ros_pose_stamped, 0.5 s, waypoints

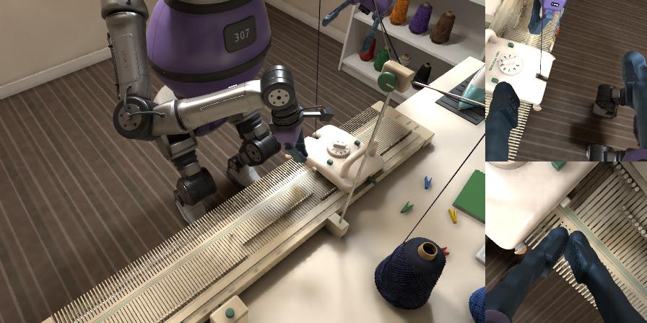R 534 -113 839, 25 23 -94, 52 -85 -7, 0. L 436 107 1038, 7 -82 -57, -87 -33 37, 100. Camera 902 -601 1495, -51 42 -75, 63 77 0
right_pose: {position: {x: 0.5340, y: -0.1132, z: 0.8388}, orientation: {x: -0.950, y: -0.261, z: -0.151, w: 0.079}}
right_gripper: {position: 0.0000}
left_pose: {position: {x: 0.4360, y: 0.1070, z: 1.0376}, orientation: {x: 0.775, y: -0.431, z: 0.258, w: 0.384}}
left_gripper: {position: 0.1000}

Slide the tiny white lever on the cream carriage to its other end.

right_pose: {position: {x: 0.5330, y: -0.1047, z: 0.8179}, orientation: {x: -0.950, y: -0.260, z: -0.153, w: 0.080}}
right_gripper: {position: 0.0002}
left_pose: {position: {x: 0.4359, y: 0.1070, z: 1.0377}, orientation: {x: 0.775, y: -0.431, z: 0.258, w: 0.384}}
